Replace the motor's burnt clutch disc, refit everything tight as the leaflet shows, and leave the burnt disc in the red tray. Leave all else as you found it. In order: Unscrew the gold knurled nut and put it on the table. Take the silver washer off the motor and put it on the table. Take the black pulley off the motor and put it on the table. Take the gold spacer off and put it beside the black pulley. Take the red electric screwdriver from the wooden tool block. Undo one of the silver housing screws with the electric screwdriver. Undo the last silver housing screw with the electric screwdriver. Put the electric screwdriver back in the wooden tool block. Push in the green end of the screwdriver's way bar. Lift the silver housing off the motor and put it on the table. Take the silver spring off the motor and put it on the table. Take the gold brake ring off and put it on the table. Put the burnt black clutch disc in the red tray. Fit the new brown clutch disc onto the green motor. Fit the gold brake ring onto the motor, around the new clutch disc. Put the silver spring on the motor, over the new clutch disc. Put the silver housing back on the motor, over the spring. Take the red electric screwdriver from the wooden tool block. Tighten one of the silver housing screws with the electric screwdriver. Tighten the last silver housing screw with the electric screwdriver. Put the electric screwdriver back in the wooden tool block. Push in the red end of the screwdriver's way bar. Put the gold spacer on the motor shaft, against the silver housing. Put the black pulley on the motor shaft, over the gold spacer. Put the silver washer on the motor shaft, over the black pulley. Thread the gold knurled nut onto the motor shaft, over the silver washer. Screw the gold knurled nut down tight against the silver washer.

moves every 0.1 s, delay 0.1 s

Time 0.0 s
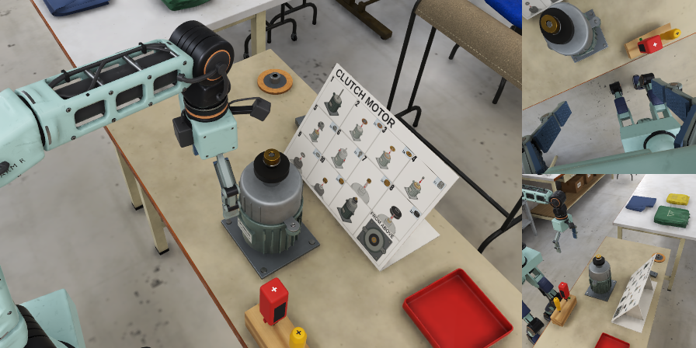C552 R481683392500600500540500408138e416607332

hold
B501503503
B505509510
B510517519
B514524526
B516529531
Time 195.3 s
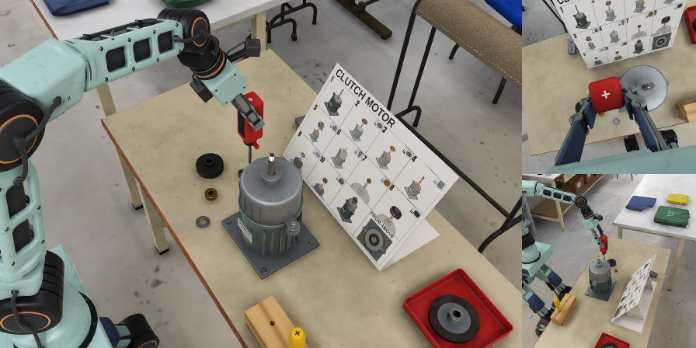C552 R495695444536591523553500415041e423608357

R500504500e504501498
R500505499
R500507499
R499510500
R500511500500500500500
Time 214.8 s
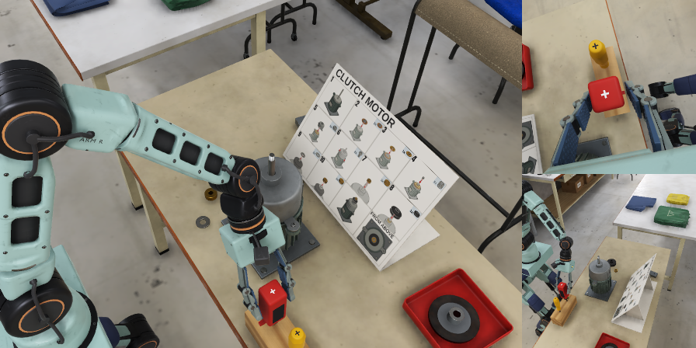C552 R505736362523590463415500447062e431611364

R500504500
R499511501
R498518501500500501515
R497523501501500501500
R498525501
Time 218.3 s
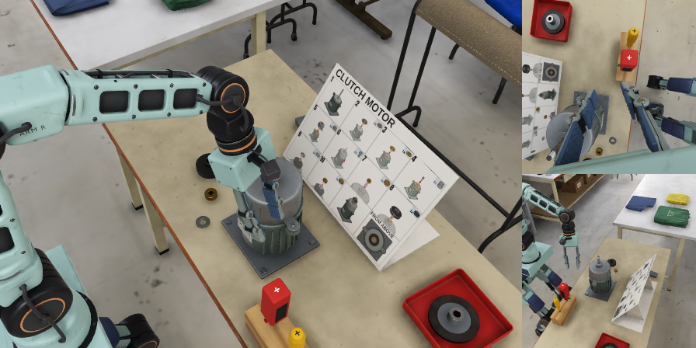C552 R502701387525595482442500418047e415607354

R492482550502488504500
R492485552502488504500
R492488552502488504500
R491493553502487504500
R491498553502487504500
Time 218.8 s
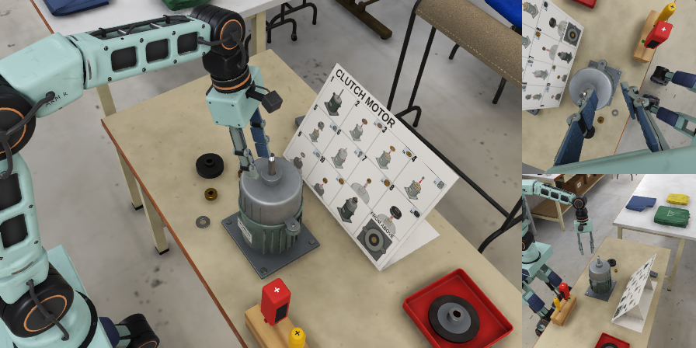C552 R498692415521597491463499407047e421608362

R491504553502488504500
R492509553502488504500
R492517551501487504500
R492524547501488504500
R493531542502488504500
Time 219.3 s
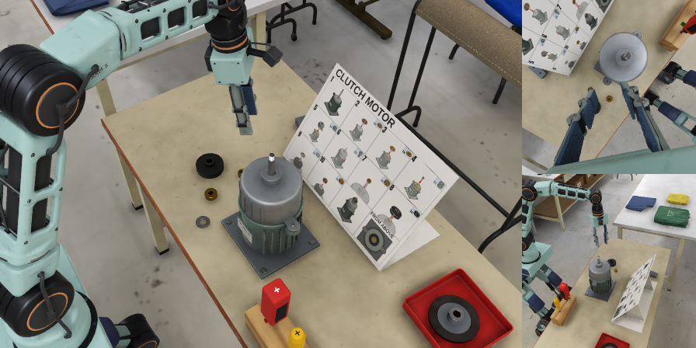C552 R494695444514599497486499401047e431615377

R494537538502488503500
R495543533501489503500
R496546528501490503500
R497550522501491503500
R497550518501492502500
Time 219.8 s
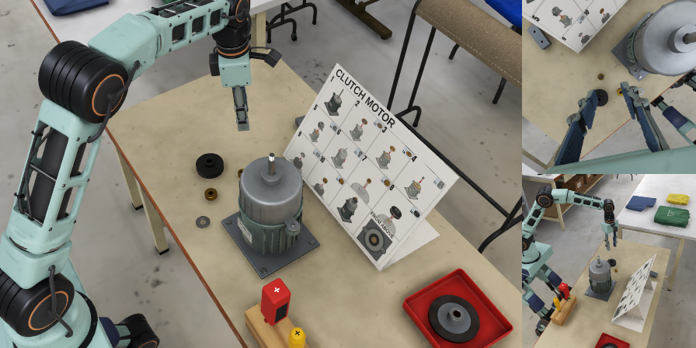C552 R491716464507600500507499400047e440625392

R497552514500492502500
R498553511500493502500
R499553508501494502500
R499553506501494502500
R500551504500494502500
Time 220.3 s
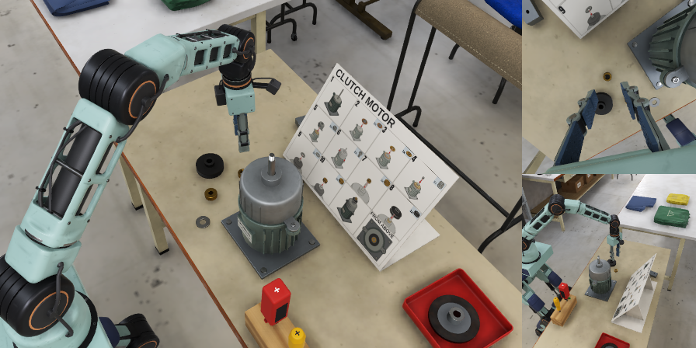C552 R489745472503600500521499402047e448638403

R500546503500495501500
R500533501500497501500
R500520500500498500500
R500509500
hold
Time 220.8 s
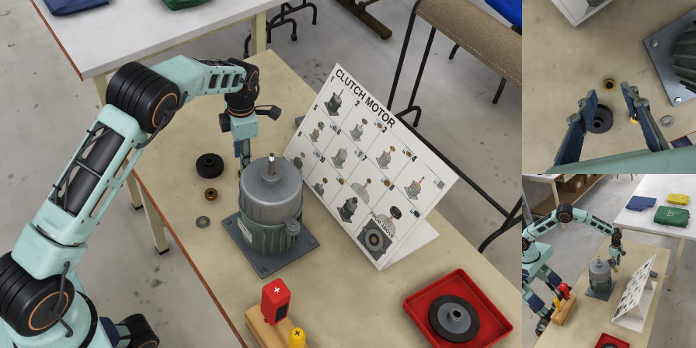C552 R489766473500600499529499404047e453649409

R500500499
hold
R500501500
R500506500
R500512499
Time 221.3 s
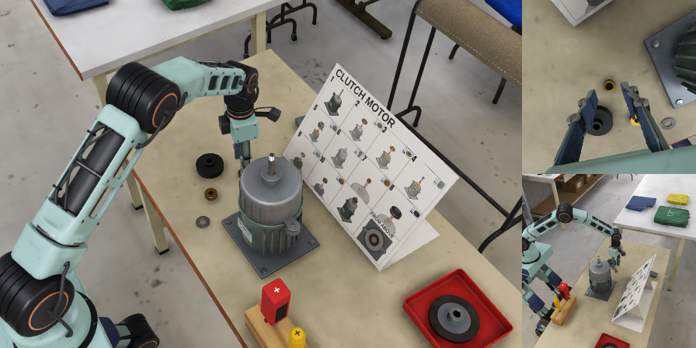C552 R489767473500600499529499404047e453649409

R500518499
R500520499
R500516500
R500511500
hold
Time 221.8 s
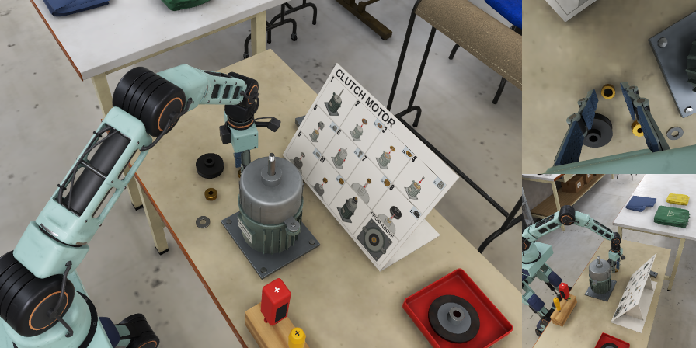C552 R489775473500600499529499404047e454653411

R500502500
R500500500501500500468
hold
hold
hold
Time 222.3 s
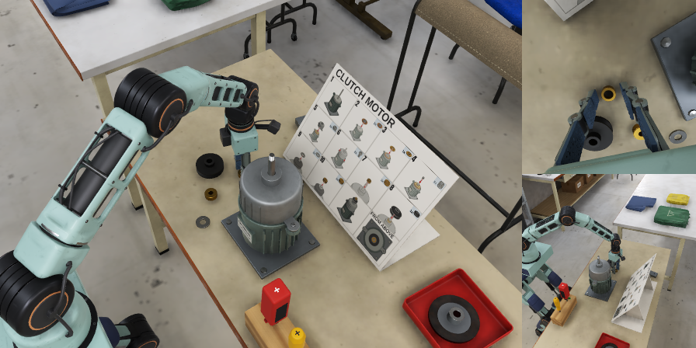C552 R489777473500600500529500404039e455654411

hold
hold
R500499500
R500493500
R500485500
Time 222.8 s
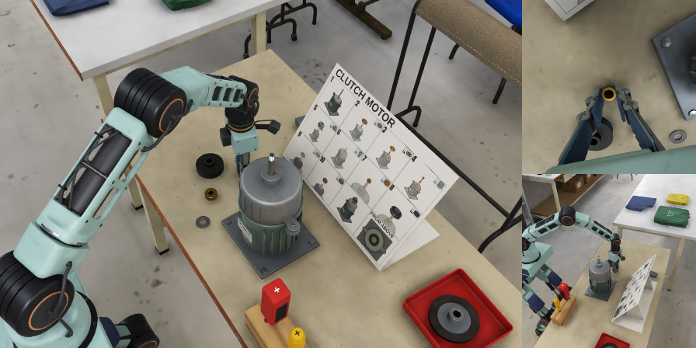C552 R489777473500600500529500404023e455654411

R500471500499499500500
R501458499499498501500
R501450498500498501500
R502448495500498500500
R502447494499498500500
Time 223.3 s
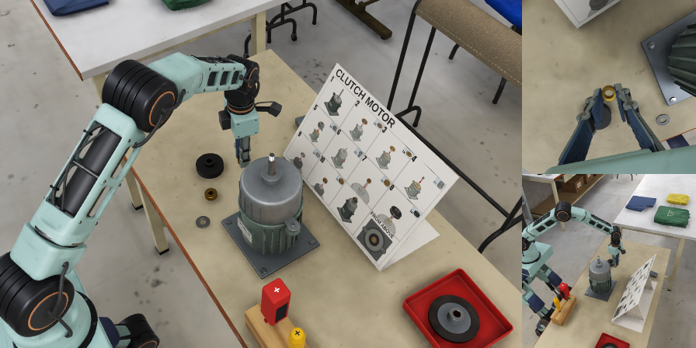C552 R489759472500600500531500405023e452644406

R503447492499498500500
R504448490499498500500
R504448488500497501500
R506449485500497501500
R508450482499497500500
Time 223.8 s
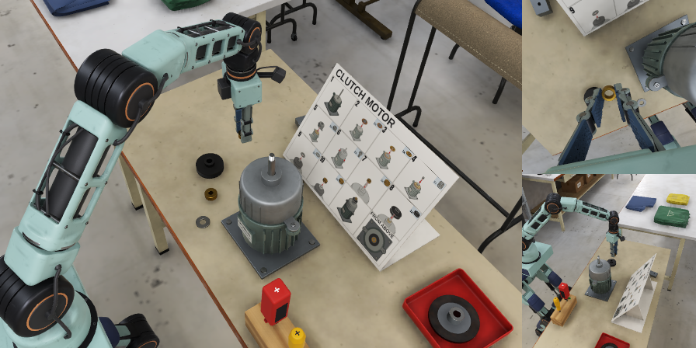C552 R491730468500600500536500407023e447632396

R509452478499497500500
R510456474499496500500
R512459469500496500500
R514463465500496500500
R516470460499495500500
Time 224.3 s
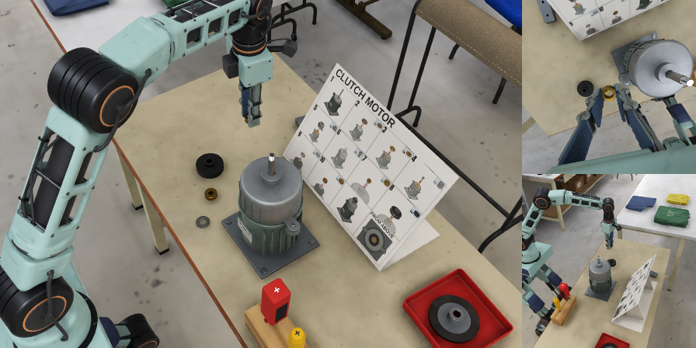C552 R497702452501600501542500409023e442621381

R517478456499494501500
R517487455499494501500
R516495458499495500500
R512501470499496500500
R507503482500497500500
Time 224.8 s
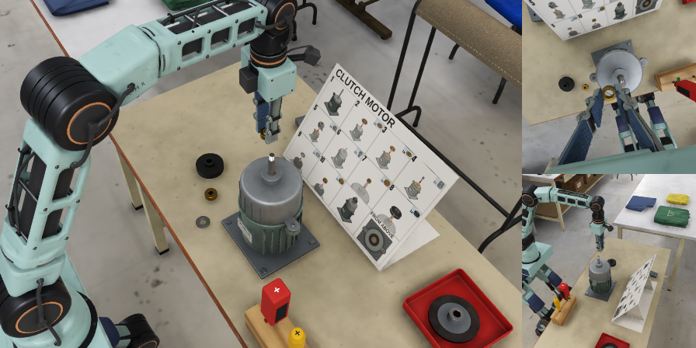C552 R505694429500600500551500414023e440616370

R503502492
R501500498
hold
hold
R500506500
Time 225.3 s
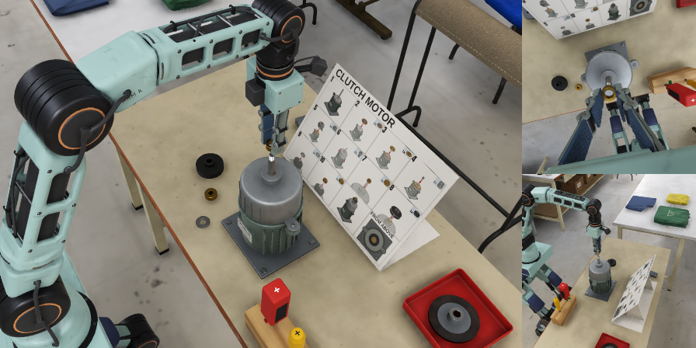C552 R506694426500600500553500415023e440615369

R500512500
R500514501
R500513501
R500512500
R500513500
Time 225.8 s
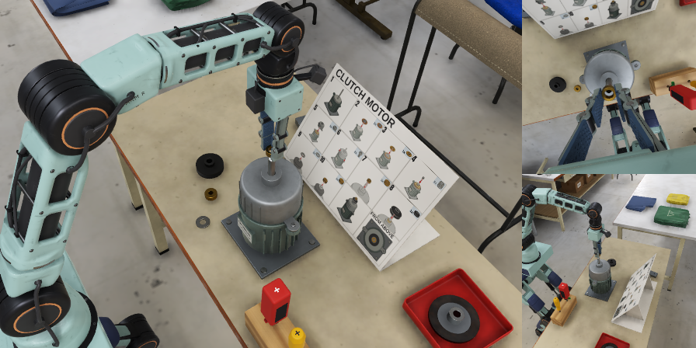C552 R507700426500600500553500415023e441616370

R501518500
R500524500
R500524500e506503500
R500521500e506503500
R500516500e504502501
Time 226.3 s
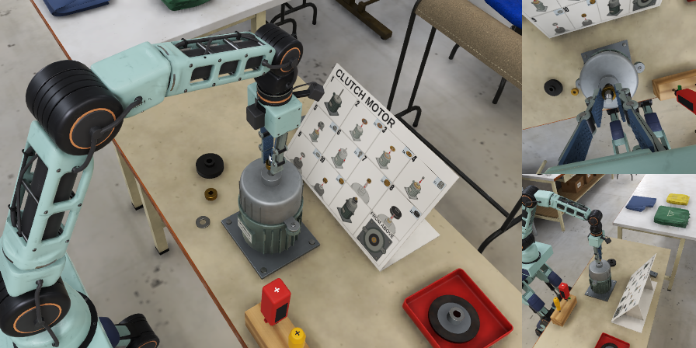C552 R506711426500600500553500415023e443617371

R500510500
R500505500
hold
hold
R500501500499500500521
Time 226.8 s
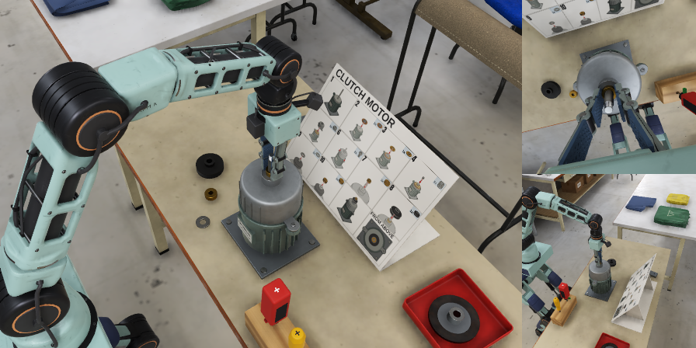C552 R507715426500600500553500415023e444618371

hold
R500501500
hold
hold
hold
R500497500
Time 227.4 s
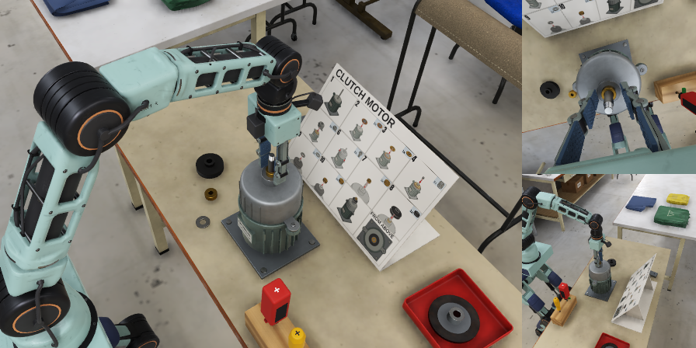C552 R507716426500600499553500415045e444618371

R500490500
R500478500
R500465500
R499459502
R496461505
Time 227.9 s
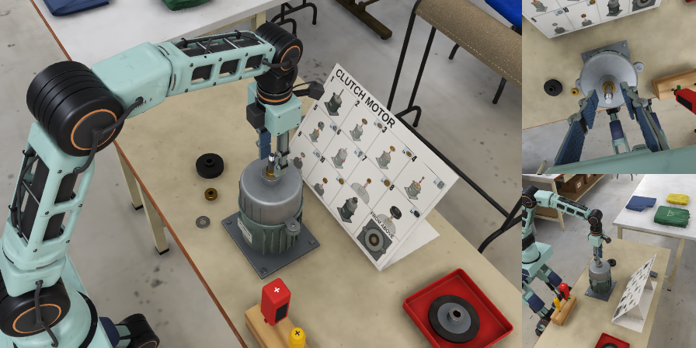C552 R507707426500600500553500415045e442616370

R491470512500500500540
R485481520500500500540
R479496528500500500540
R474509535500500500540
R472519537500500500530
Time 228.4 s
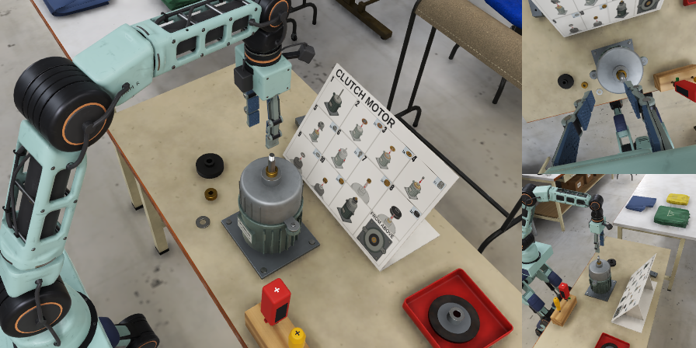C552 R500693435500600500553500415065e439616372

R472526536
R474530535
R475532533
R476535532
R477537530
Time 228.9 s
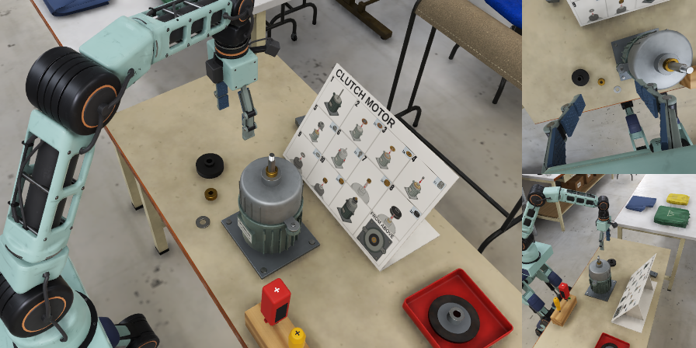C552 R486707455500600499553499415095e439620382

R478539528
R479541527
R481542525
R483543523
R485545521
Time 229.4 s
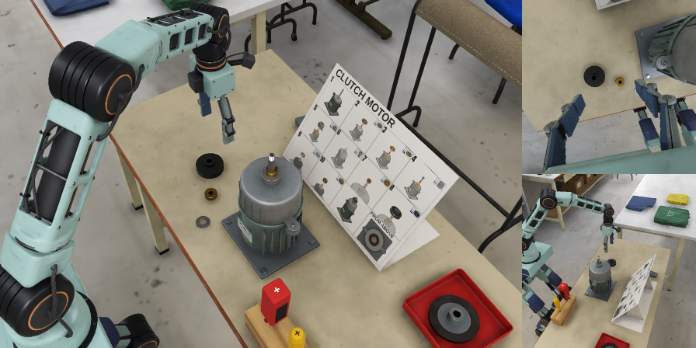C552 R474729470500600499553499415095e441628395

R487547518
R489547514
R491546510
R495538506
R498525503
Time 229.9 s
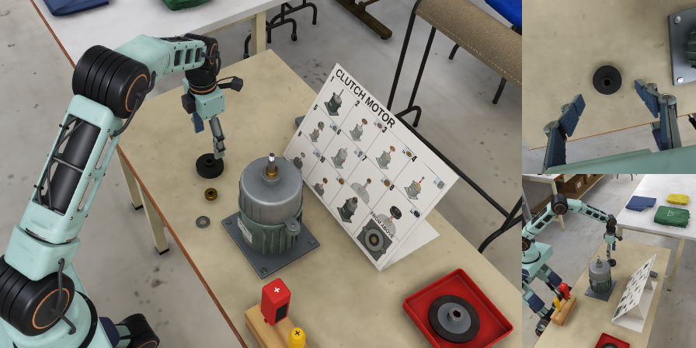C552 R468755479500600499553499415095e443640408

R500513501
hold
hold
hold
hold
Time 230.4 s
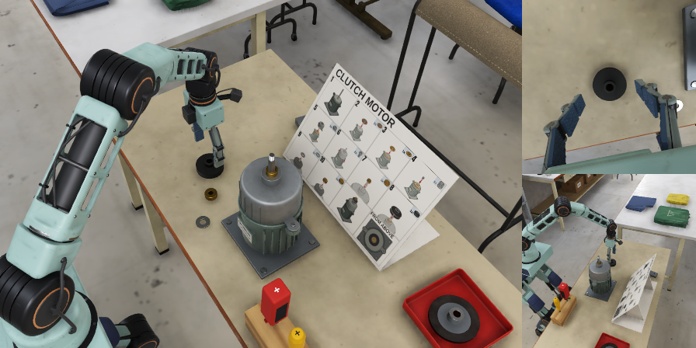C552 R467762480500600500553500415095e443643411

R499505499
R499511499
R499519499
R500525499
R500525499e508514506
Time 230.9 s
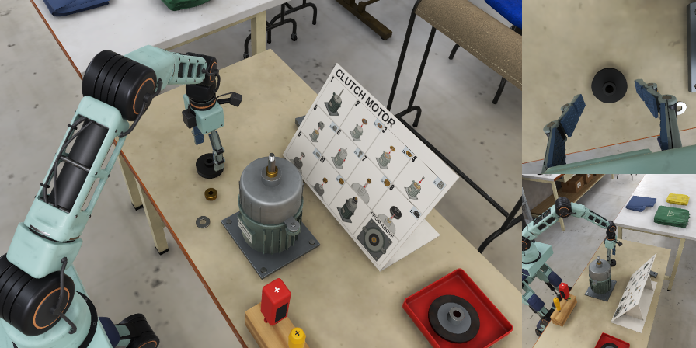C552 R467767479500600500553500415095e444645412

R500519500e507511504
R500513500e503508504
R499509500e501505503
Re500502502
hold
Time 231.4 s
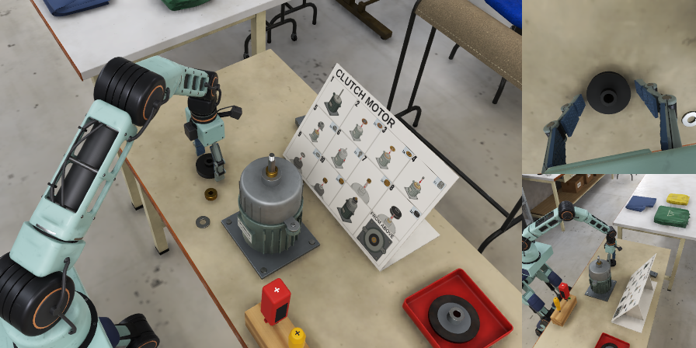C552 R467777479500600500553499415095e446651414

hold
R501500500500500500468
hold
R500500500
hold
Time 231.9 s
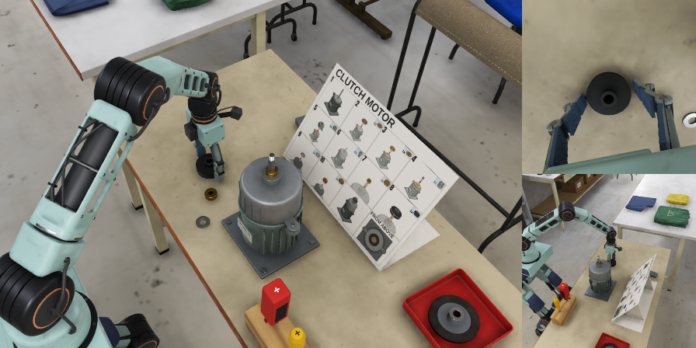C552 R467777479500600500553500415083e446651414

hold
hold
R500499500
R500494500
R500485499
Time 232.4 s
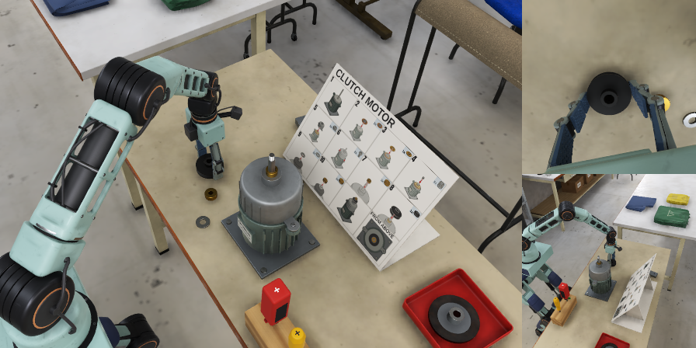C552 R467777479500600500553500415074e446651414

R502470498
R503457496
R505450493
R507449490
R510450488
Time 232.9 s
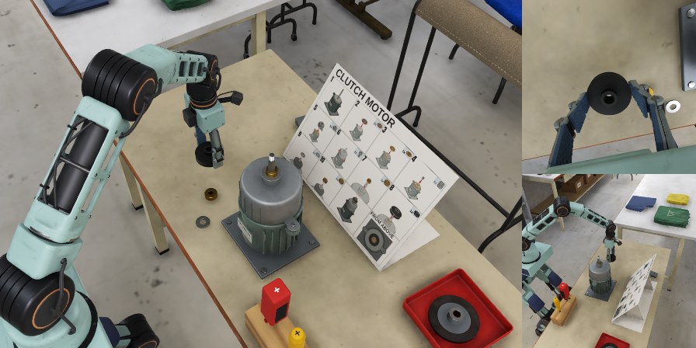C552 R468760477501600500553500415074e444641408

R511450487
R512450485
R513451483
R515452481
R515453480
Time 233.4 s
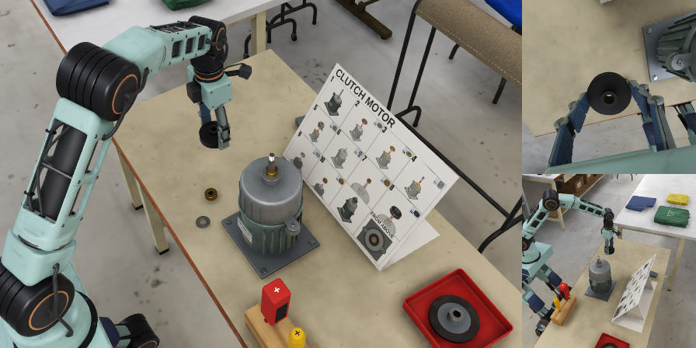C552 R474733470500600500553500415074e442628395

R517454479
R518456477
R520459474
R521461472
R523465469
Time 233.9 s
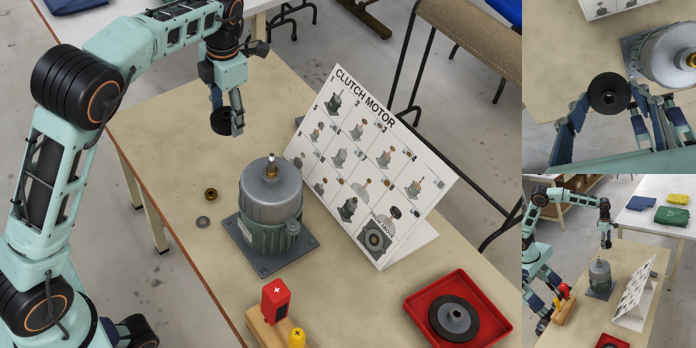C552 R484709457500600500553500415074e439620383

R526469467
R529474464
R529481462
R528491462
R526498465
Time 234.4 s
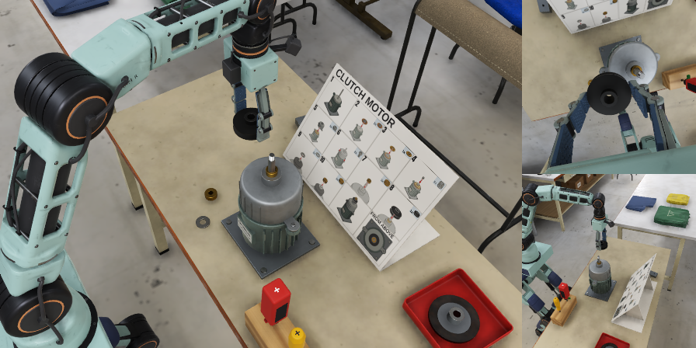C552 R498694438500600500553500415074e439616373

R519501475
R511502486
R505501494
hold
hold
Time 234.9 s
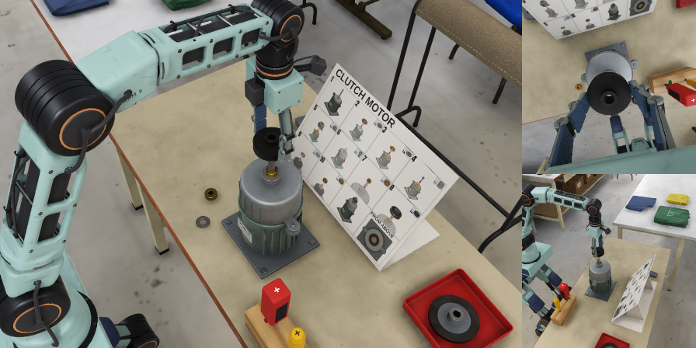C552 R506694426500600500553500415074e440615369

hold
hold
R499504500
R499509500
R500511500
R500511500
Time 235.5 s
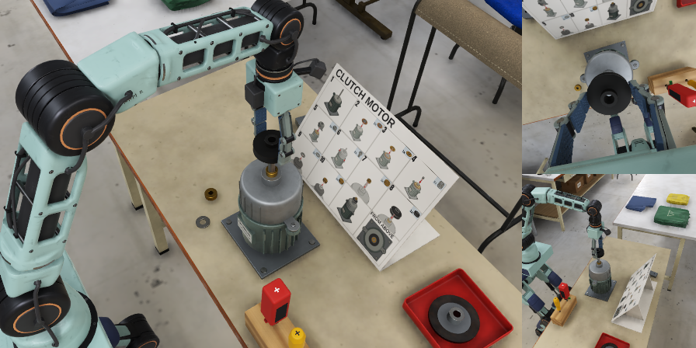C552 R506697426500600500553500415074e440615369

R500511500
R500510500
R500512500
R500516499
R500517499
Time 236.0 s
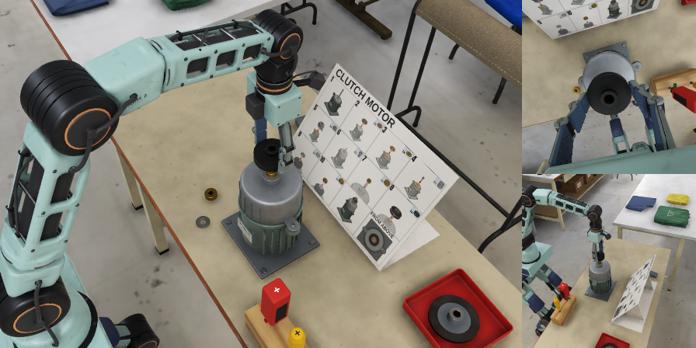C552 R506704426500600500553500415074e441616370

R500516500
R500512500
R499508500
R499503499
hold
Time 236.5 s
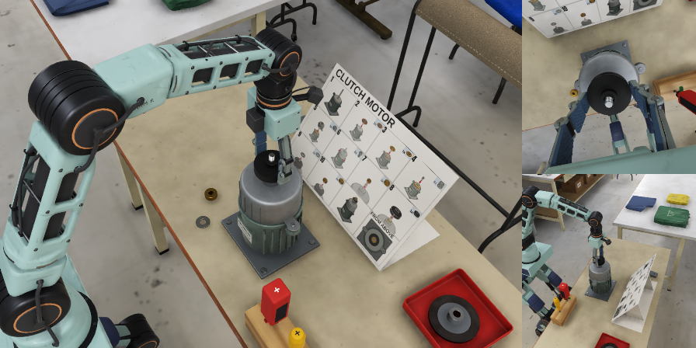C552 R506712426500600500553500415074e443617371

hold
R500501500500500500518
hold
hold
hold
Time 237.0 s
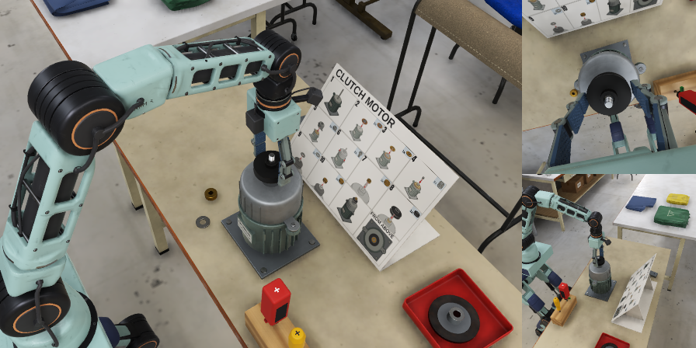C552 R506713426500600500553500415086e443617371

hold
hold
R500499500
R500493500
R500485500
R499474500
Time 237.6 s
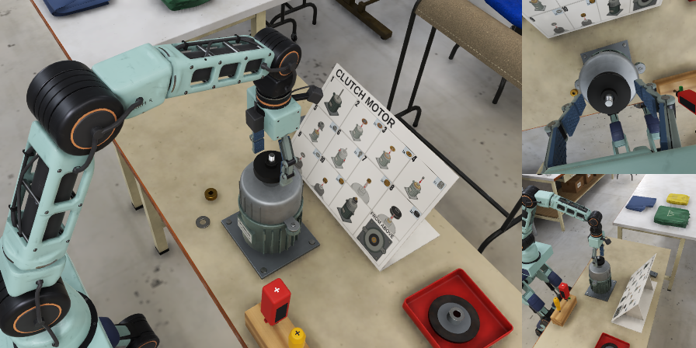C552 R506710426500600500553500415093e442617371

R498466500500501500500
R491466502500502500500
R483473503500503501464
R473486506500504501500
R465499507499504500500
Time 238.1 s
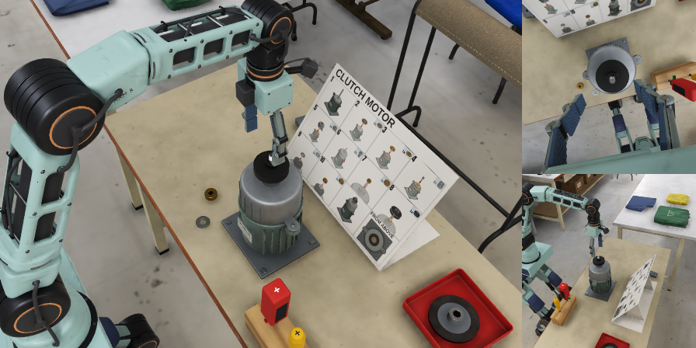C552 R501695427500600500550500413088e437614369

R459514508499504500500
R459525509500503500500
R463534507500503500500
R467540506500503501500
R472544506500502501500
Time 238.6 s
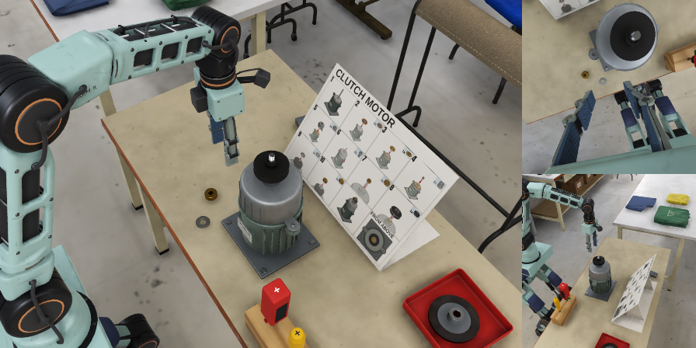C552 R480707432501600500544499410057e428611366

R477546505500502500500
R480549504500502500500
R483549503
R487550503501501500500
R489551502501502500500
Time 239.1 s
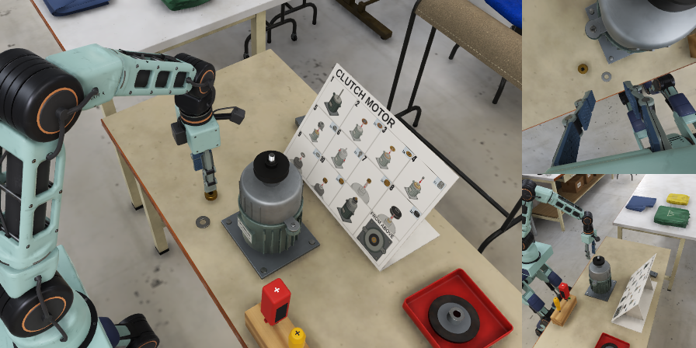C552 R469733434500600499541499409057e430613372

R491552502e520514521
R494550502501501500500
R496549501501502500500
R497544500
R499531500
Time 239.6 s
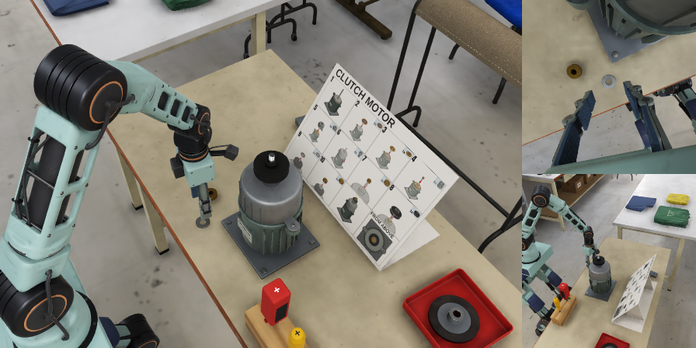C552 R465761435500600499538500408057e440621385

R500518500
R500509500
hold
hold
hold
R499505499
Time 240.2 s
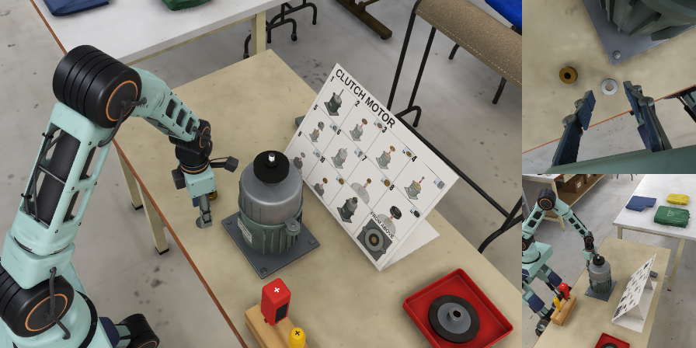C552 R465769435500600500538500408057e443626390

R499510499
R499515499
R499516500
R499514500
R500509500
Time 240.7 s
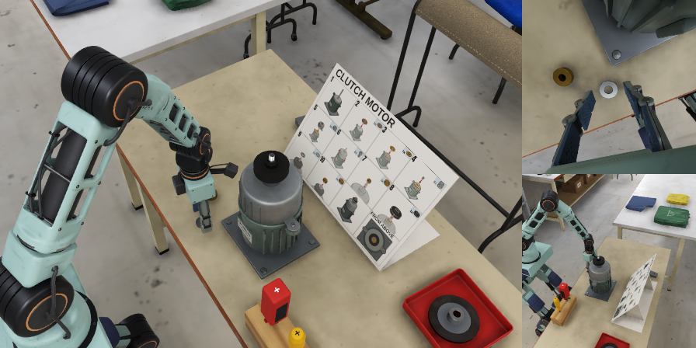C552 R464775435500600500538500408057e445629394

R500505500
hold
hold
hold
R500501500500500500490
R500501500500500500490
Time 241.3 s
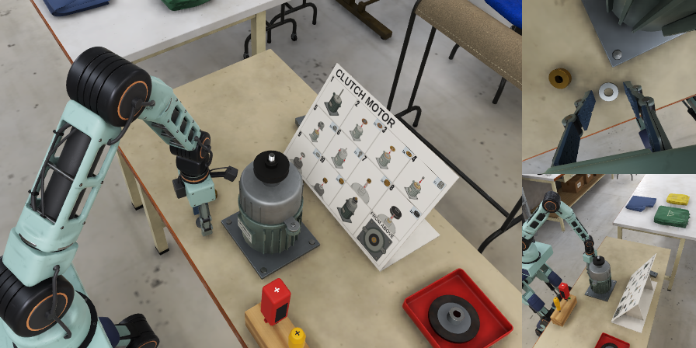C552 R464777435500600500538500408057e446630395

R500501500500500500490
R500501499500501501474
hold
R500501501500500500500
hold
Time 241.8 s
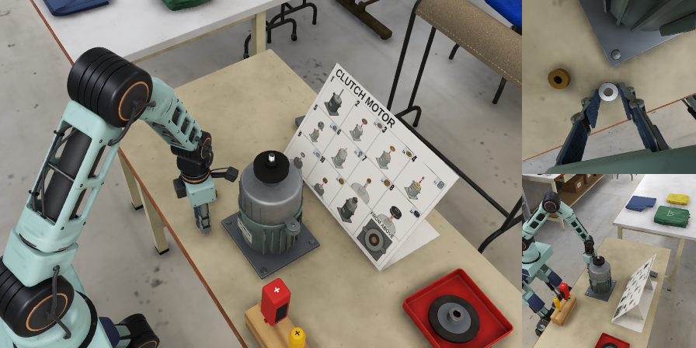C552 R464777434500600499537500407034e446630395

hold
R500498500
R500491500
R501479500
R501466500500499500500
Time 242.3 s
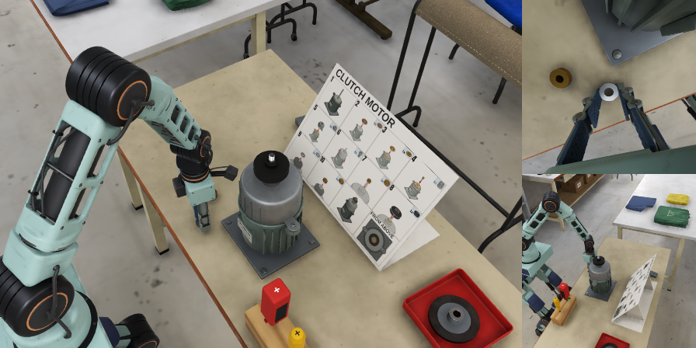C552 R464775435500600500538500407033e445629394

R501456500
R501450499500499500500
R503448499
R504447499499499501500
R505448500499498501500
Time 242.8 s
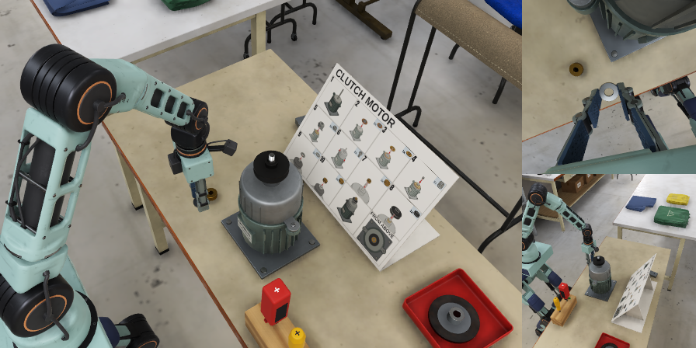C552 R465748435500600500539500408033e434616377

R507448499
R510448498500498500500
R512449498
R515450498499498500500
R519452497499498500500
